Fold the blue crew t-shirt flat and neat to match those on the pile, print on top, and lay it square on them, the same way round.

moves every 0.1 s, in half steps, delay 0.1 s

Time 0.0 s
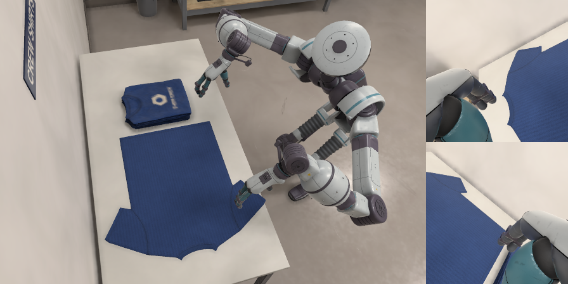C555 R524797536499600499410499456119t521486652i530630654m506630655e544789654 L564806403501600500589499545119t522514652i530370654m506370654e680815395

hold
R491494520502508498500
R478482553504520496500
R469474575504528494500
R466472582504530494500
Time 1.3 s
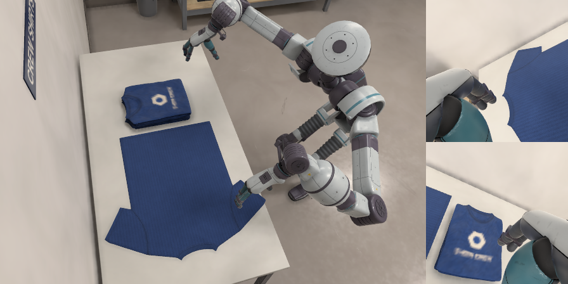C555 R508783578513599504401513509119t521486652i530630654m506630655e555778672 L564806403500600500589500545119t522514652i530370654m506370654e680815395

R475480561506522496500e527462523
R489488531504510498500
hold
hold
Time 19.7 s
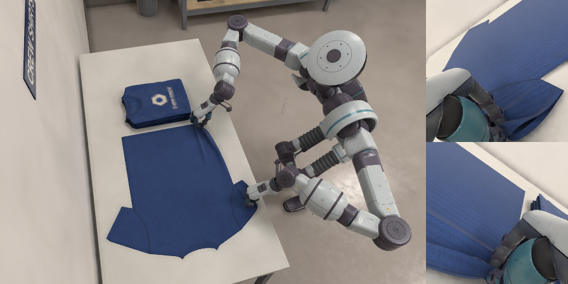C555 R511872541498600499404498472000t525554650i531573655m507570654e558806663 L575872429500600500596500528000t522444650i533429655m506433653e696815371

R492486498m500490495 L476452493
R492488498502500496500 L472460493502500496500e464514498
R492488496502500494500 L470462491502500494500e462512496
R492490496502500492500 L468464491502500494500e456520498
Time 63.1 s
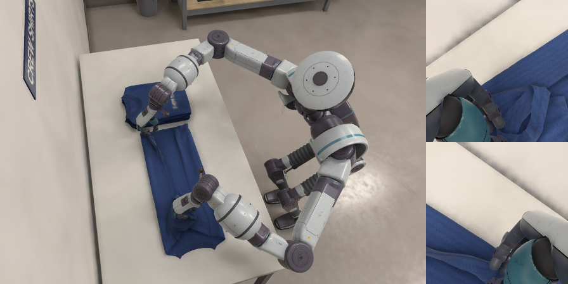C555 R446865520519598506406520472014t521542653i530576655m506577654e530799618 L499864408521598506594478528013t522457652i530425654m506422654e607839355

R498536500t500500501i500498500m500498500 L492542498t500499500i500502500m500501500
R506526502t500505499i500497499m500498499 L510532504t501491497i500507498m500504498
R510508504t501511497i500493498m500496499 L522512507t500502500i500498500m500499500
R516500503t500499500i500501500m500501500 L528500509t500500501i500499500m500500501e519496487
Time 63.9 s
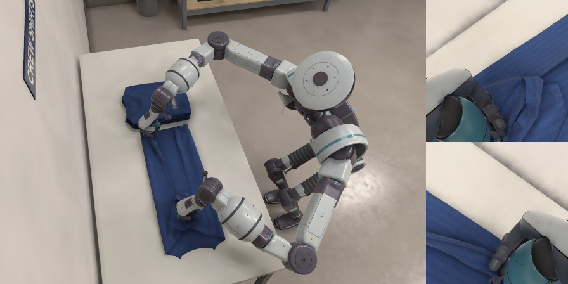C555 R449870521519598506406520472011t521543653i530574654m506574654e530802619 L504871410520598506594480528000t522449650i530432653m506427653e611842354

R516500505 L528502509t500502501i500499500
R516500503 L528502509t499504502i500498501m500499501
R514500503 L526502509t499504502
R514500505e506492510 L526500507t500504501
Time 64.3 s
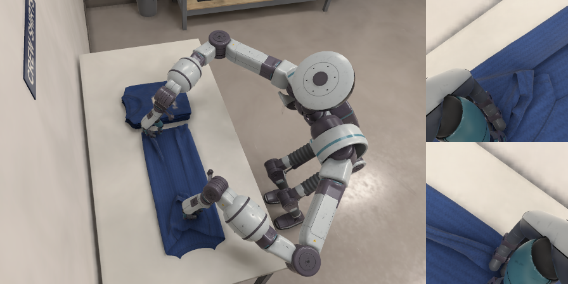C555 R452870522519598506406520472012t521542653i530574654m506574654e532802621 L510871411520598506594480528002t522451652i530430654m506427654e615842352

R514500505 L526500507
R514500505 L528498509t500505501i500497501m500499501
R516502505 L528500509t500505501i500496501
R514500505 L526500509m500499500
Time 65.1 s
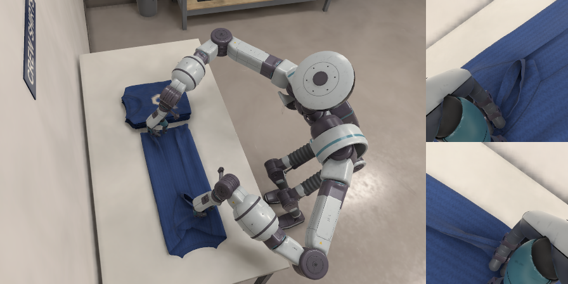C555 R459871524520598506406520472012t521542653i530574654m506574654e534801625 L521871415520598506594480528013t522458653i530425655m506426654e622842349

R514500505 L526502509
R514500503 L526500507
R514496503 L526496509
R514478505 L526480507
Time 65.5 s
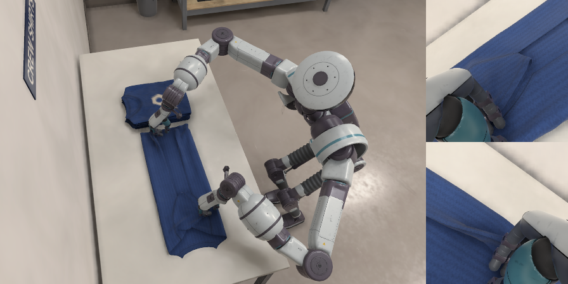C555 R462870525520598506406520472012t521542653i530574654m506574654e536801628 L527871416520598506594480528012t522458653i530426655m506426654e625841348

R512460505 L524464507
R512450503 L524454507
R510452504 L522456507
R506470502 L512472503
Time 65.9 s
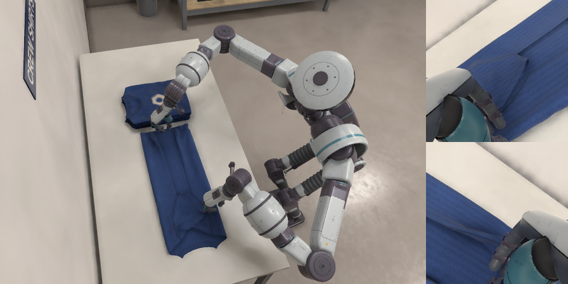C555 R464862526519598506406520472012t521542653i530574654m506574654e537799630 L532863418519598506594480528012t522458653i530426655m506426654e627839346

hold
R500502498
hold
hold
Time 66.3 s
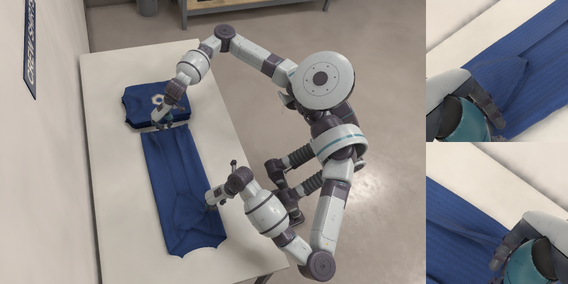C555 R465860526520598506406521472012t521542653i530574654m506574654e538798630 L533861418520598506594479528012t522458653i530426655m506426654e626838346

hold
R486500493e494492490
R467502485 L500500500
R455502478
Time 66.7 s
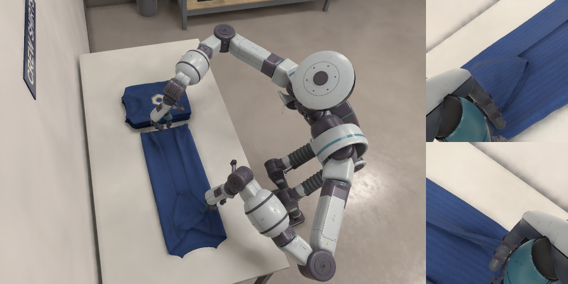C555 R463860525520598506406520472012t521542653i530574654m506574654e537797629 L533861418520598506594479528012t522458653i530426655m506426654e626838346

R451506476
R449508474
R449514476
R459526480
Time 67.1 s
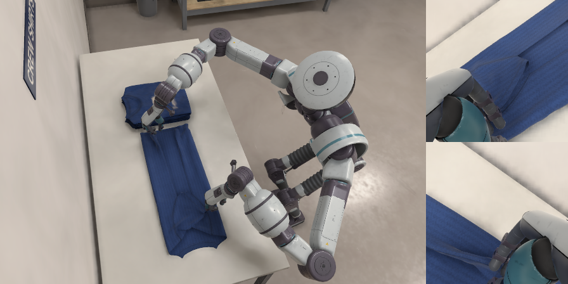C555 R452861520520598506406521472012t521542653i530574654m506574654e532798621 L533861418520598506594479528012t522458653i530426655m506426654e626837346

R471538485
R488544495e494514490
R500540500e498510498
R510524504e504504508
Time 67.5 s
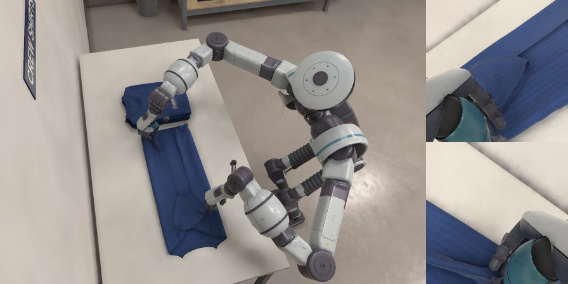C555 R447869517520598506406521472012t521542653i530574655m506574654e528800616 L533861418520598506594479528012t522458653i530426655m506426654e626837346

R514506505
R516500505
R518502505
R516502505
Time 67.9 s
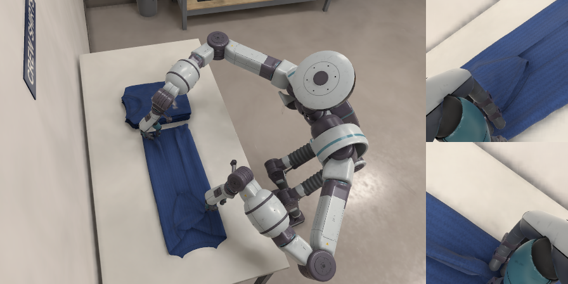C555 R450871518520598506406520472012t521542653i530574655m506574654e529801618 L533861418520598506594479528012t522458653i530426655m506426654e626837346

R516500505 L500500500
R516500505
R518500505
R516502505
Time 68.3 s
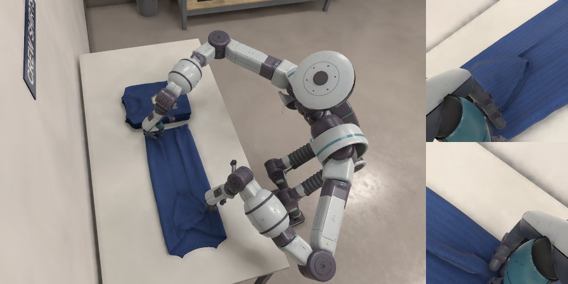C555 R454871519519598506406520472012t521542653i530574655m506574654e531801620 L533861418520598506594479528012t522458653i530426655m506426654e626837346

R516502505
R516500505
R516500505
R516500505
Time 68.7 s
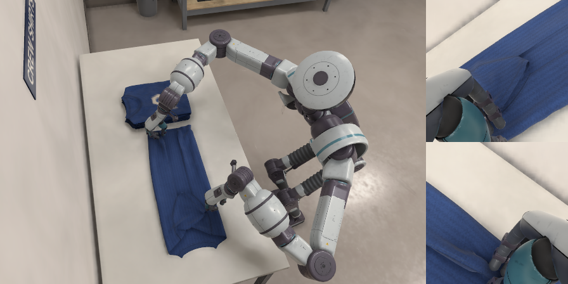C555 R457871520519598506406520472012t521542653i530574655m506574654e532801623 L533861418520598506594479528012t522458653i530426655m506426654e626837346

R518502505
R516500505
R516498505
R518482505500500502500
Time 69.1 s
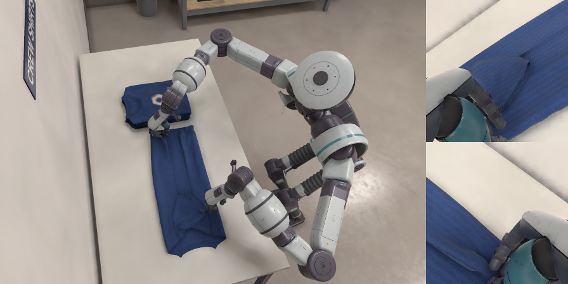C555 R461871521520598506406520472012t521542653i530574655m506574654e534801625 L533861418520598506594479528012t522458653i530426655m506426654e626837346

R518466505498500504500
R518456505498500506500
R516456505498500506500
R516456505498500504500e513478515
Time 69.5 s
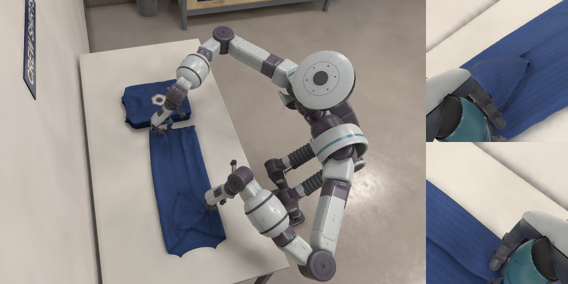C555 R465864522516599505405517472012t521542653i530574655m506574654e536800628 L533861418520598506594479528012t522458653i530426655m506426654e626837346

R516460505498500504500
R510474504
R504492502
hold
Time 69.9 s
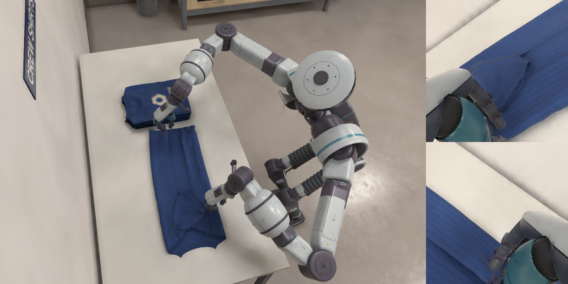C555 R467857523513599504405514472012t521542653i530574655m506574654e539796631 L533861418520598506594479528012t522458653i530426655m506426654e627837346

hold
hold
hold
hold
R500498500500502500500t500499500i500501500m500501500 L484490503500504502500t500501500i500499500m500499500
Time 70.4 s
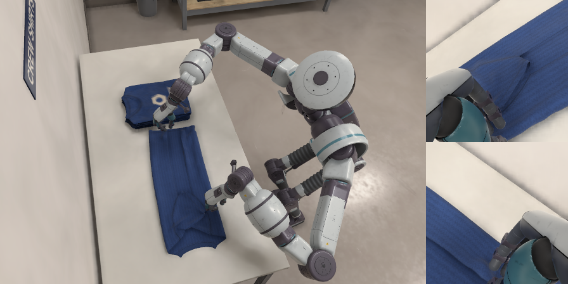C555 R467857523513599504405514472012t521542653i530574655m506574654e539796631 L533861418520598506594479528012t522458653i530426655m506426654e627837346

R500496502500506502500t500498500m500502500 L468478507500508502500i500498500m500498500
R500496502500510502500i500501500 L456470510500512502500t500501500
R498496502500512502500t500498500i500502500 L454468512500512504500t500502500m500498500
R498494502500512502500 L451466514502512506500i500499500m500499500
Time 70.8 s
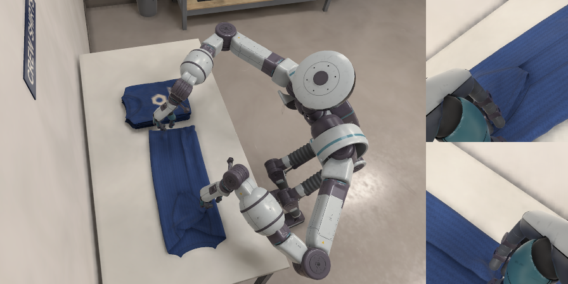C555 R467857523513599503404513477015t521540653i530575655m506576654e539796631 L526857420519598505596480522015t522459653i530424655m506424654e621837348

R500492502500512502500t500499500m500501500 L447464516502514506500i500499500m500499500
R500492502502512502500i500501500 L443464519502516506500t500501500i500499500
R498494504502514502500t500498500i500501500m500502500 L441468523500516506500t500501500i500498500m500499500
R498494502500516502500i500501500 L439474525500516506500t500501500m500499500e449490520
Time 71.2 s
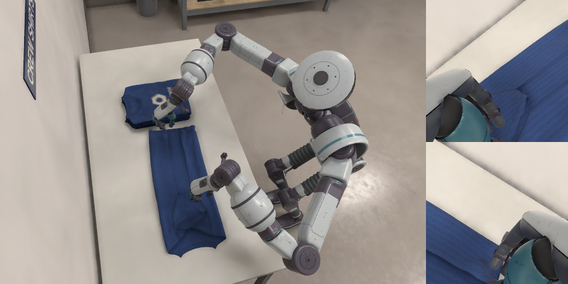C555 R467855524512599503402512486018t521539653i530577655m506577654e539796631 L515849424516599505598484511018t521461653i530423655m506423654e612836352

R500494502500516502500i500502500m500502500 L437482527502518506500t500502500m500498500
R500492502502516502500 L435488531502520506500i500499500
R500490502502516502500t501499500m500501500 L435492535500522506500t500502500i500499500m500498500
R500492502500516504500i500501500e496490492 L434496537500522504500i500499500m500499500
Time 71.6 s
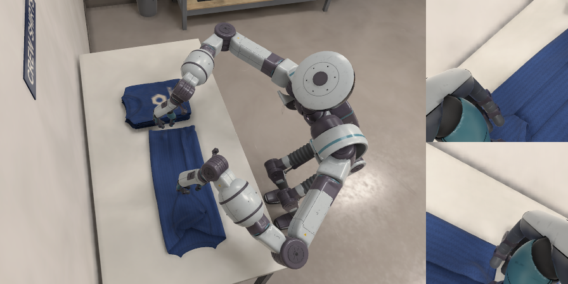C555 R466853524510599502401510498021t521537653i530579655m506579654e538795630 L501846430513599503599487498021t521463653i530421655m506421654e601835357

R500492504500516504500t500498500i500501500m500501500e496486490 L434496539500522504500t500501500i500498500m500499500
R498492504502518502500e494492490 L432496543502522506500
R498490502502518502500t500498500i500502500m500502500e491494486 L430496545502524506500t500501500m500499500
R500494502502518502500i500501500 L430500547500524504500m500499500
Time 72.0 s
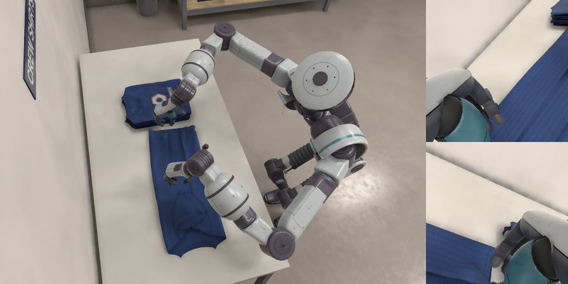C555 R466852525509600501401508510024t521536653i530580655m506580654e537793628 L487845439511599502598489481024t521464653i530419655m506420654e589834366

R498488502500518504500t500499500i500502500m500502500 L428494549500524506500t500502500i500499500m500498500
R500492504500520502500i500501500 L430498553500524506500
R500490504500518502500t500499500i500501500m500501500 L430498555502524506500i500498500
R500492502502518502500i500501500 L432498555502524506500t501501500m500499500
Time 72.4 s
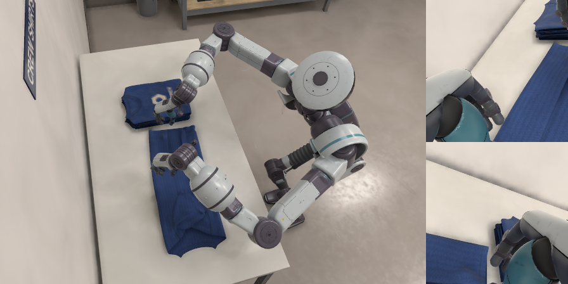C555 R466850526507600500403507524027t521535653i530582655m506582654e536793626 L472844449509600500593491464027t521466653i530419655m506418654e577833377

R498492502502518504500t500498500m500501500 L432498557500522506500t501502500i500498500m500499500e448484556
R498492502502518504500i500501500 L435498559500522504500m500499500e449480560
R500490504500518502500t500498500i500502500m500502500 L435498559500522506500m500498500e451482564
R500490504500518502500 L437500561502522506500t500501500i500499500e453486566
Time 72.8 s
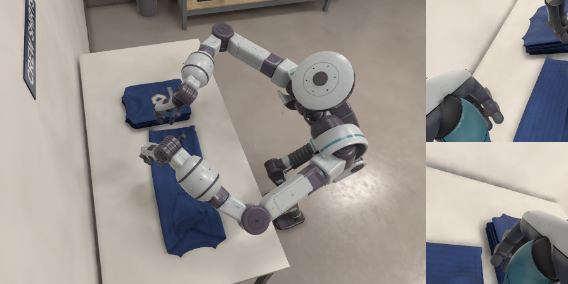C555 R466848526505600500407504536030t521533653i530583655m506583654e534792624 L458844461507600500586494449031t522468653i530416655m506417654e566830389

R500490502502516502500t500498500 L439500563502522506500t500501500i500499500
R498492500502516502500i500501500m500501500 L441500561500522504500m500499500
R498492502502516502500i500501500m500502500 L443498561500520504500t500502500i500498500m500499500
R500494504502514502500i500501500m500501500 L447500560500518506500m500499500
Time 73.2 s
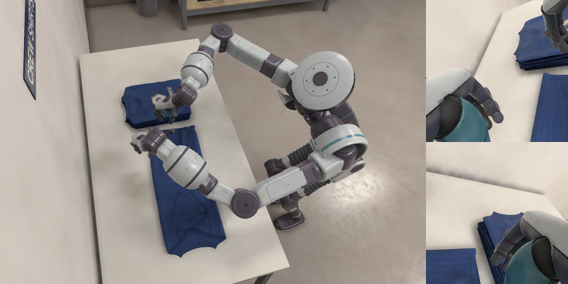C555 R466846527503600499412503548034t521531653i530585655m506585654e533791622 L445844474505600500576496435033t522468653i530415655m506415654e556826405

R500494502500514502500t501498500i500502500m500501500 L451500560500518506500m500499500
R500492500500514502500i500501500 L454500556500518504500t500501500m500499500
R500494500500514502500i500501500m500502500 L456500554500516504500t500502500i500499500m500498500
R500494502502512502500t500499500i500501500 L460500552500514504500
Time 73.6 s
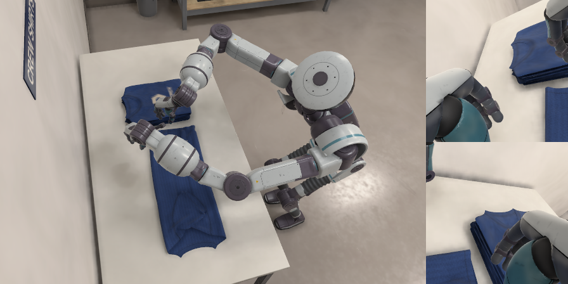C555 R466845527502600499418502556037t521529653i530586655m506586654e531790619 L435844487503600500567498426036t521470653i530414655m505414655e549821422

R500496502502510502500t500499500i500502500m500502500 L464500550500514504500i500499500e481458567
R500496502502510502500 L468498545500514504500t500501500i500499500m500499500e483448561
R500496502500508502500t500499500 L472498539500510504500e486452557
L483500523500506502500
